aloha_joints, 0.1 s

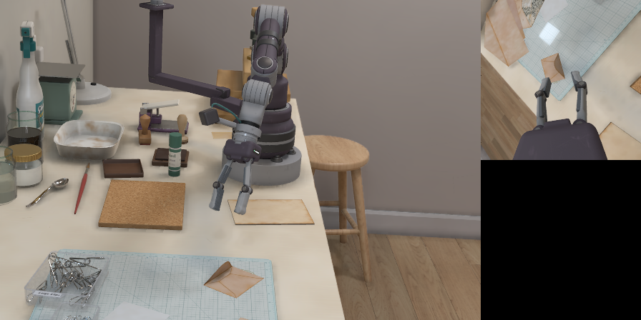R joints -38 51 -2 74 8 23 29, 367 230 872, 52 20 -83, 10 -98 -17, 38. Camera 1265 1002 1402, -72 -60 -36, -66 75 6
[-0.661, 0.882, -0.031, 1.287, 0.144, 0.397, 0.507, 0.42]

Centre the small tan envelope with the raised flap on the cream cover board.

[-0.681, 1.093, -0.037, 1.139, 0.164, 0.222, 0.527, 0.42]
